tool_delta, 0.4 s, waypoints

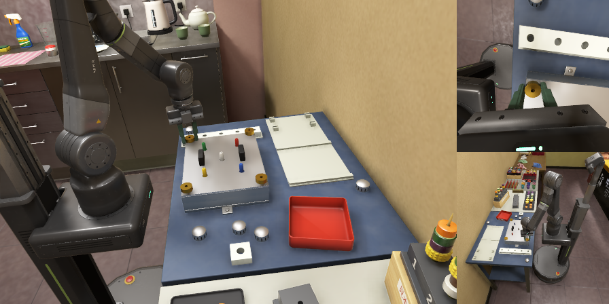R -185 535 929, 0 100 0, 96 0 28, 32. Base. Camera 608, -5 54 84, 100 10 0

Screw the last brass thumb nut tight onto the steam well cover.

R500500499500500543468
